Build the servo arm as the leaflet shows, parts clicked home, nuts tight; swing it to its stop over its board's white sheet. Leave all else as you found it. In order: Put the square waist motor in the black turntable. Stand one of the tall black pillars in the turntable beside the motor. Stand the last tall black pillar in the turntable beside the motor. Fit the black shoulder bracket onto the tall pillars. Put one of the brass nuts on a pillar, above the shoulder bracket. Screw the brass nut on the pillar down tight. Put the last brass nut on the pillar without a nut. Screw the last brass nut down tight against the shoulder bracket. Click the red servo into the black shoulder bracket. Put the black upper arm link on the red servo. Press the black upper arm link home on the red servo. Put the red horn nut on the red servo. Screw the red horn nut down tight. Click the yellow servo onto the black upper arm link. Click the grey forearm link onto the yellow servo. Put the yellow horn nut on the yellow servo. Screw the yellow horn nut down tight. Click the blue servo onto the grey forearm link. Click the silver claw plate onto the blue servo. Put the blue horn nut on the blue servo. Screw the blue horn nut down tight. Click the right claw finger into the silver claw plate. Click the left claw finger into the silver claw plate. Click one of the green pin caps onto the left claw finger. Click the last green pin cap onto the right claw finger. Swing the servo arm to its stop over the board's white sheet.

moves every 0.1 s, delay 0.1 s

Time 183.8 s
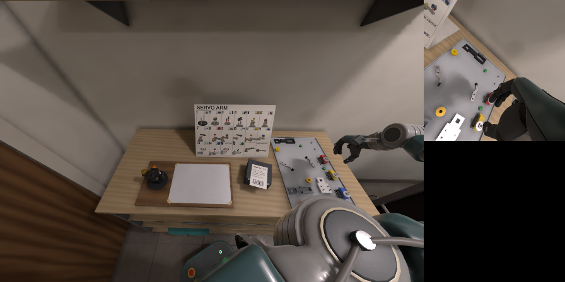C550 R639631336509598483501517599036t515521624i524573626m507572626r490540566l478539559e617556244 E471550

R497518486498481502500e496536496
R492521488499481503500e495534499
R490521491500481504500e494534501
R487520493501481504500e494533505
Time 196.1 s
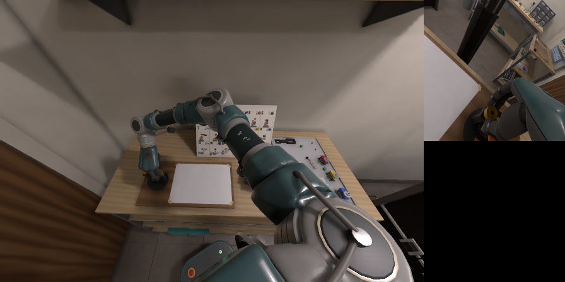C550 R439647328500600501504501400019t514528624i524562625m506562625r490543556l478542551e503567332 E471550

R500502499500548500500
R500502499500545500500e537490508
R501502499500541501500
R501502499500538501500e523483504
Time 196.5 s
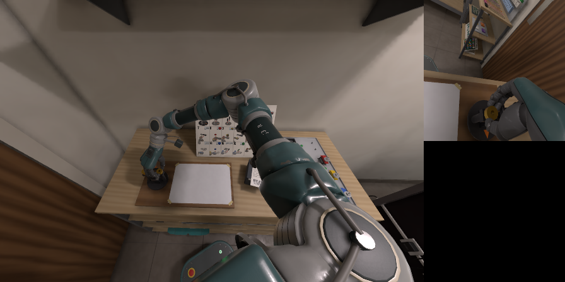C550 R438647328501600501439501421019t514529623i524562625m506562625r490543556l478542551e520563337 E471550

R501502499500534500500e517485502
R501501499500530500500
R501502499500525500500
R501502499500522500500e494478498
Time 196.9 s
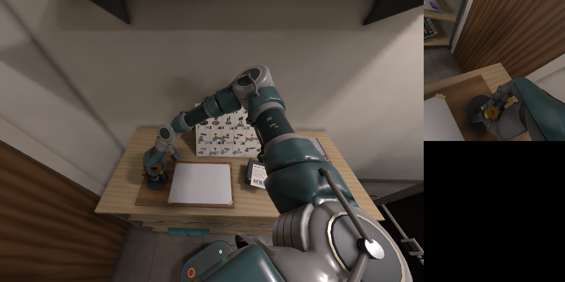C550 R438646329500600500409500458019t514529623i524562625m506563625r490543556l478542551e527555338 E471550

R501502499500520500500e489477497
R502502500500518500500e480471494
R502502501501514499500e475472492
R501502500501510499500e478478492
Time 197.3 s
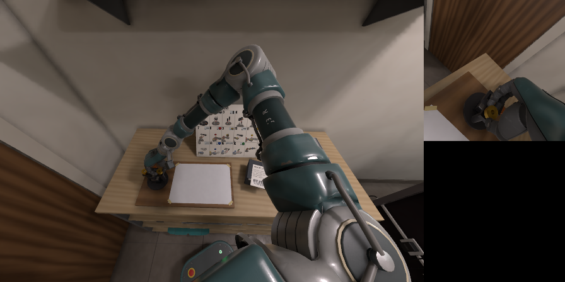C550 R438647329500600500401500485019t514529623i524563625m506563625r490543556l478542551e521544337 E471550

R501503494498506499500e496499499
R501503493498506499500e524526509
R502502496500510500500e539545512
R502502498501516500500e536547508
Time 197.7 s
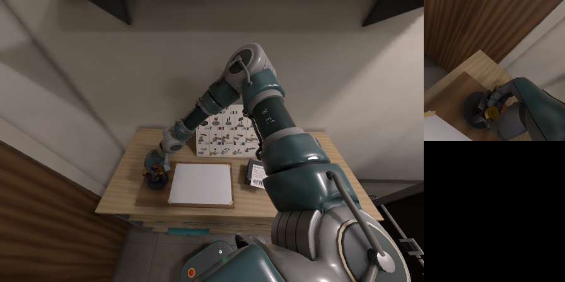C550 R439647328500600500400500499018t513529623i524562625m506563625r490543556l478542551e526548337 E471550

R501502498501521500500t505512497m500493497
R501502498500525499500
R500502498500529499500
R500501498501533500500e499527498
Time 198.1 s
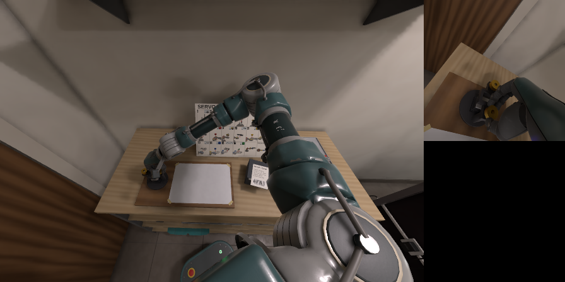C550 R439646329501600500404501529019t514530623i524563625m506563625r490543556l478542551e534559339 E471550

R500501498501538500500
R500501498500543500500e480524496
R500501498500548500500
R500501498501552500500e462523492
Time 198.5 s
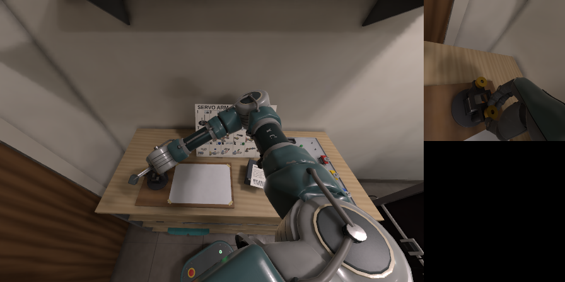C550 R439647329500600500437500578019t515530623i524563625m506563625r490543556l478542551e530571338 E471550

R500501498501553499500e457518490
R500501498500553499500e457515488
R500500498500543499500
R500500497501522499500
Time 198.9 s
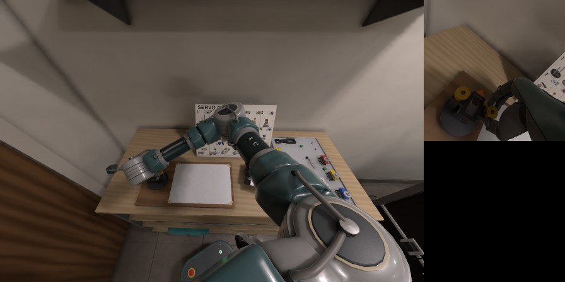C550 R439647329500600500509500600019t515529623i524563625m506563625r490543556l478542551e514579334 E471550

hold
hold
R500499497500499500500t501510498i499494499m500495499
R499499497500497500500t500504499i500497499m500498499
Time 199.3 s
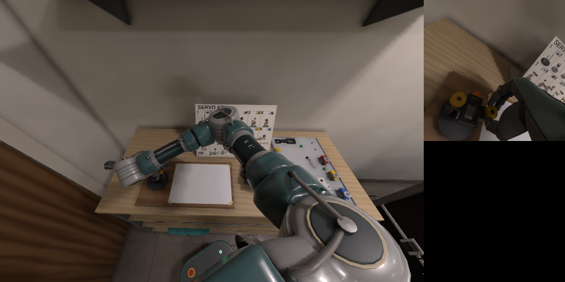C550 R439647329500600501520499598019t516530623i524563625m506563625r490543556l478542551e510581332 E471550

R499499497500490500500t500499500i500500499m500500499
R499498498500481500500t500498500i500501500m500501500
R500497498500468500500t500497500i499501500m500501500e523483510
R500497498500456500500t500497500i499501500m500502500
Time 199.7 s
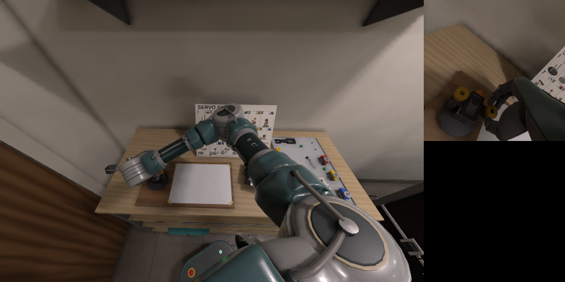C550 R439647329500600501498499600022t516528624i525565625m506566625r490543556l478542551e513580333 E471550

R501499498500451500500i500502500e537479510
R501499499499451500500t499500500m500501499
R500499499499451500500i500500499e534480505
R500500499500451501500t500501500
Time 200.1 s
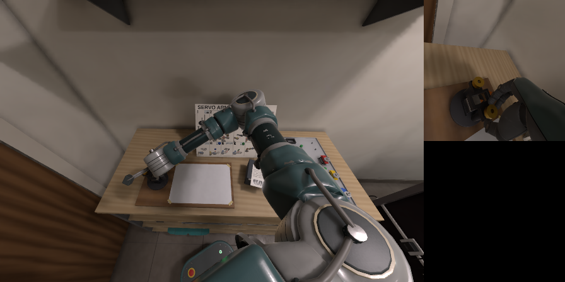C550 R439646329501600500433500574027t515526624i524568626m506568625r490543556l478542551e527571337 E471550

R501500499499453501500e517470503
R501499499499458500500
R500498500499470501500
R499498499499481501500i500499501m500498500
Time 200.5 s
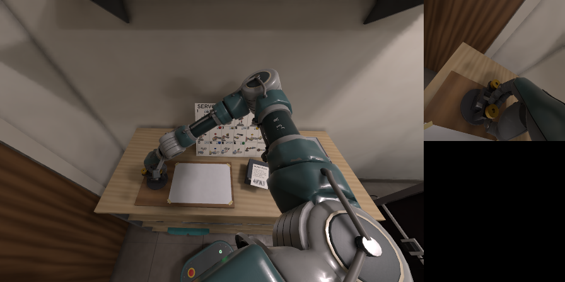C550 R439645328501600501401501517026t515527623i524568625m506569625r490543556l478542551e533557338 E471550

R501499499500486500500
R501500499500487500500
R500500500500487500500m501497499e480478496
R499500501501487500500i500500499
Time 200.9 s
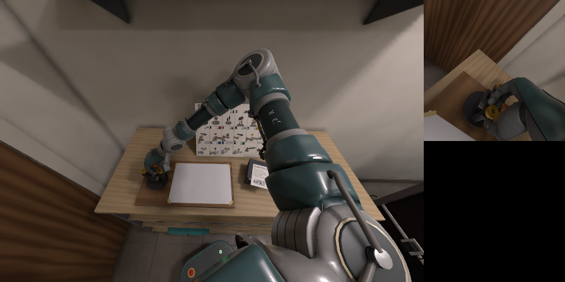C550 R439645329500600500400500494026t515527623i524567626m506568625r490543556l478542551e527546337 E471550

R499500499501487500500
R501500497500486500500t500499500i500502499m500501500r500499502l500499501
R500499498500485500500i500502500m499502500
R499500497500481500500m499502500e514539500
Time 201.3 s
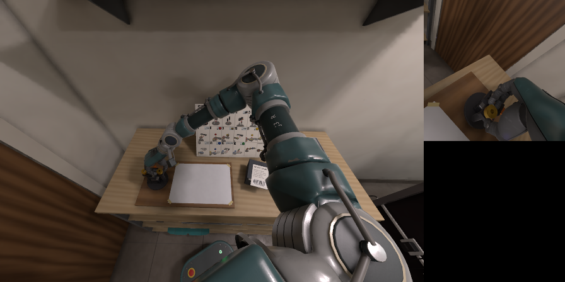C550 R439646329500600501404500474026t515527623i524568625m507567625r490543557l478541551e530552338 E471550

R498499497500470500500l500500501
R500500499500460500500r500499502l501499503
R499501499500454500500t500499501m500501501r500499505
R499501499500451500500t500498501r500499504l501498504
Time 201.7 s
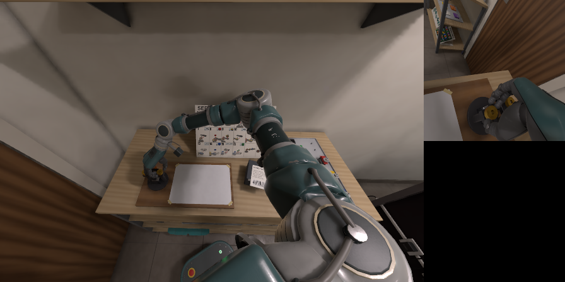C550 R439648329500600500427501431028t515526623i524569625m506568625r490542559l478540553e531570338 E471550

R498500498500450500500l500499505e455510493
R499500498500450500500r500500502
R499500499501450500500r500500502e451502487
R500500499501456499500r500500502
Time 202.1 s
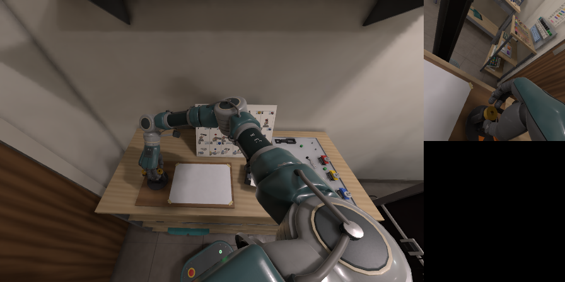C550 R439646328499600499493499400030t515524624i524569625m506569625r490541563l478539558e514574334 E471550

R500500499501475499500r500500502l501500501
hold
hold
Rr500499501
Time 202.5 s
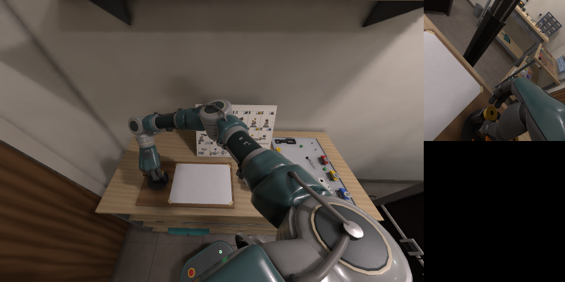C550 R440647328500600499524499403030t515524624i524569625m506569625r490541565l479539559e503575331 E471550

Rt500504500i500497501m500496500r500499501
Rt500505500i500492501m500495500
Rt500505500i500493500m500495500
Rt499500500i500493500m500495500
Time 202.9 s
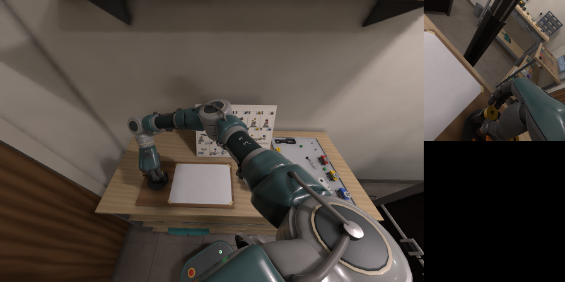C550 R439647328500600499524499403024t516526625i524564626m506566626r490540566l479539560e503575331 E471550

Ri500498500m500495500
Rt500506499i499496499m500498499
Rt501513497i499495498m500498498r500500498l500500498
Rt501514497i499495498m500498498r500500497l501500497
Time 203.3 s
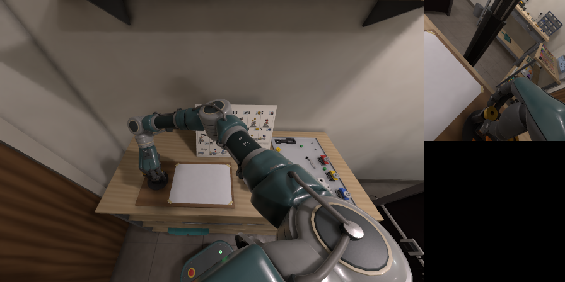C550 R439647328500600499524499403021t515526625i524561626m506562626r490540566l479539560e503575331 E471550

R499500499501506500500i499494498m500496498
R500499499501526500500i499493498r500500497l501501497e523499508
R500499500501545500500m500495498r500500497
R500500500500553500500t501513497i498492498m500494498l500500498e550497512
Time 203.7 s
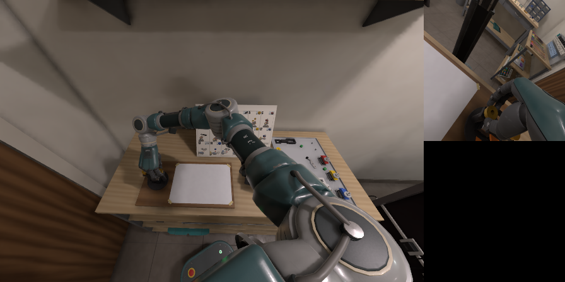C550 R439647329500600501498501400019t515529624i525562626m506563625r490540562l479539556e508574333 E471550

R500500500500554501500t502514496i498491497m500492497r500500497l500500498
R501500500501552501500l500500498e546491507
R501500500501548501500r500501497l500501498e536484505
R501500500500543501500l500501498
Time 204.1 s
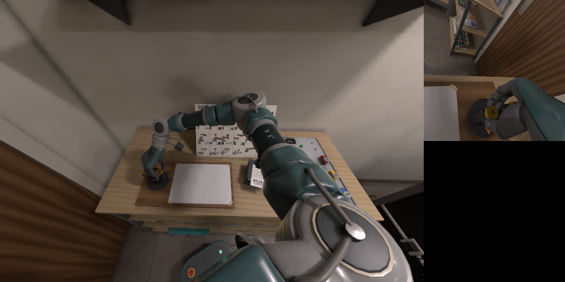C550 R439647329501600501428501431018t514530624i525561626m506564625r491540559l479540553e527572337 E471550

R501500500500538501500t503514496e511472503
R501500500500530500500r499501499l500501499
R501500500501524500500
R502500499501522500500e497484500
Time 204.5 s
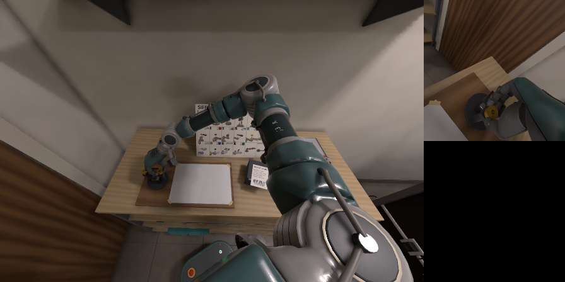C550 R439647329500600500403500476018t515530624i525562626m506564625r490541557l479541552e533560339 E471550

R502500498500521500500i498490497r500501499l500501499e508507501
R502500499500521499500
R501500499500526499500
R501500498501532499500
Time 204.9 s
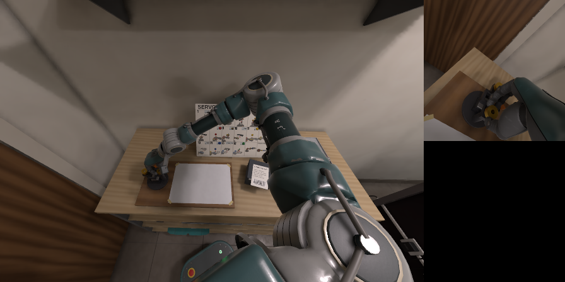C550 R439646329500600500400500508018t515530624i525562626m506564625r490542556l478542551e535559338 E471550

R500500499501540500500
R500500499501547500500
R500500499501551499500e477528495
R499500499501553499500
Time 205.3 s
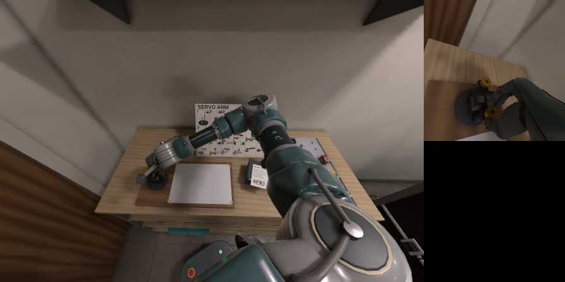C550 R439647329500600500425500566018t516530624i525562626m507564625r490542556l478542551e536573337 E471550

R499500499502554499500e458523491
R500499499501554499500e454517489
R500499499501554499500e454514487
R500499498501553499500e457515484
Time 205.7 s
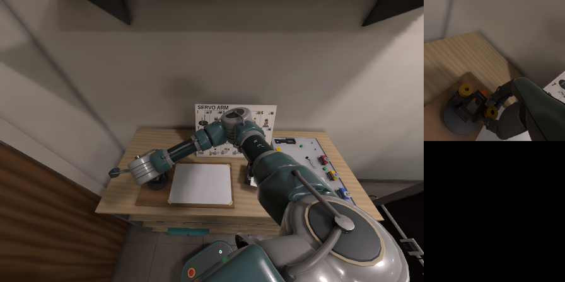C550 R439647329499600500495500600018t516530624i525561626m507564625r490542556l478542551e519583333 E471550

R500499498500536498500
R500499498500515498500
Re495499499
Rt503514496r500501500
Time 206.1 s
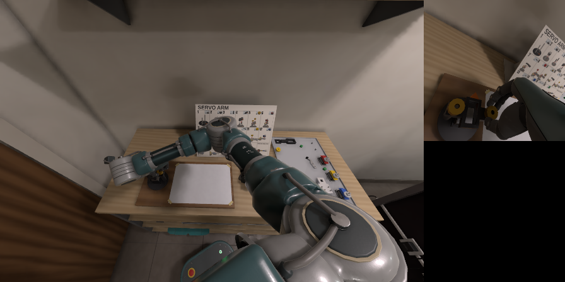C550 R439647329500600501537500593018t516530624i525561626m507564625r490542556l478542551e508588329 E471550

hold
Rt502512497i498492498m499493498
R500498498500499500500t501505499i499497499m500497499e499494502
R500498498500497500500t499500500i500501500m500501500r500499500e499491503
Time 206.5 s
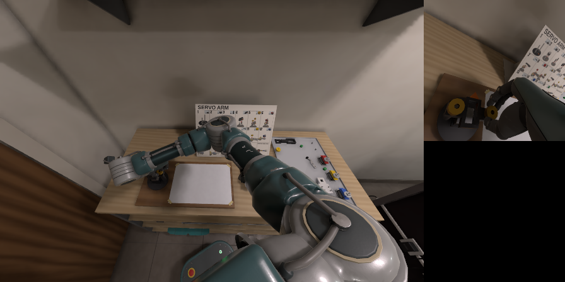C550 R439647329500600501537499593018t516529624i525561626m506564625r490543556l478542551e508587329 E471550

R500498498500491500500t500499500e503486506
R500497498500483500500t500498500i500501500m500502500
R500497499500470500500t500497500i500501500m500502500e517483510
R501498499500458500500t499495500i500504500m500504500
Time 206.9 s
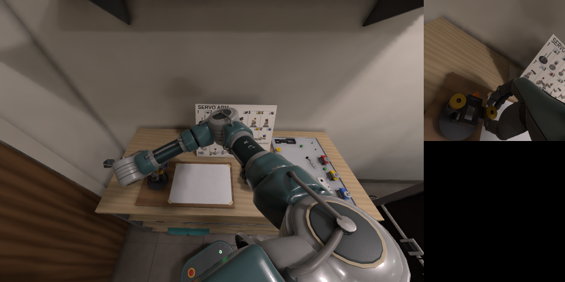C550 R439646329500600501518500598023t516527625i525564626m506566626r490542556l478542551e509582331 E471550

R501499499500452500500t499496500i499507499m500504500r500499502l500499501
R501500499500450500500t499498500i499505499m500502500r500499506l501498505
R500500499500450500500r500499505l500498504
R500499499500450500500i499500500l501498506
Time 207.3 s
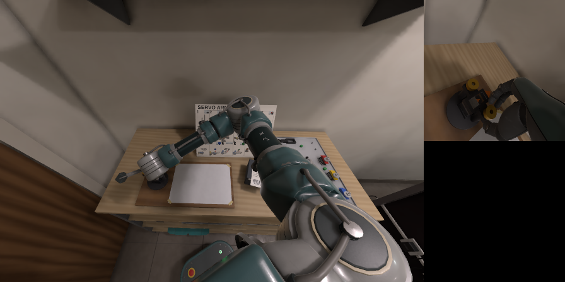C550 R439646329501600501441500581031t515524625i524570625m506569626r490541561l478540554e528573337 E471550

R500500499500451500500t500501500r500500502e528477504
R501500499500452500500r500500502l501499504
R500499500499459501500r500500502l500500502
R500499500499469501500r500500502
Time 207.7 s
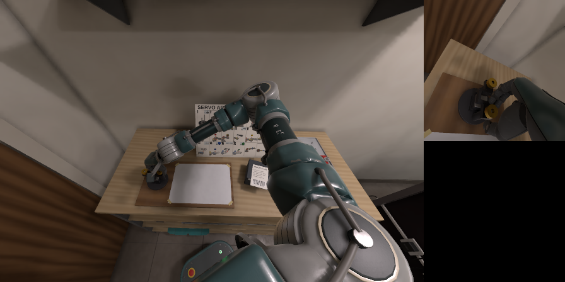C550 R439646329501600501405501530031t515524625i523570625m506569626r490541563l479539559e535565338 E471550

R500499500499474500500r500500502
R500499501500477500500
R498499501501481501500r500500502e490488499
R499499500500483501500e506517501
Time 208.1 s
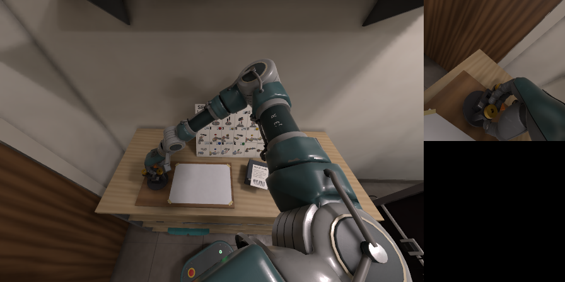C550 R439646329501600501400501492030t515524625i523570625m506569626r490541565l479539559e530551338 E471550

R500500498500482500500
R500500498500479500500e514542500
R498500497500471500500e511555496
R499499498500464500500
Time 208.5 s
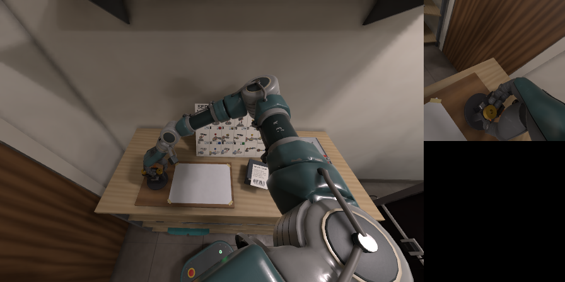C550 R439645329500600501407501462030t515524625i523570625m506569626r490541566l479539559e533560339 E471550

R500500500500458500500
R499501499500453500500
R498501498501450500500
R499501498501449499500
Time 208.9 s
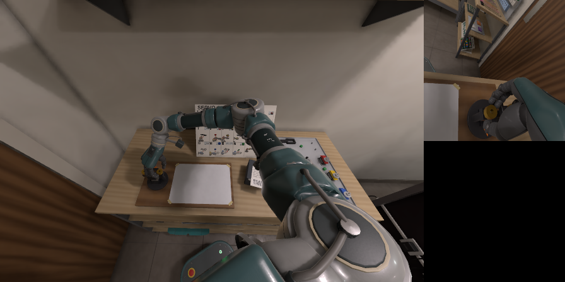C550 R439647329499600500458500409030t515524625i523570625m506569626r490541566l479539559e522578335 E471550

R499501499501450499500e448500489
R499501499501451499500
R500500499501466499500
hold
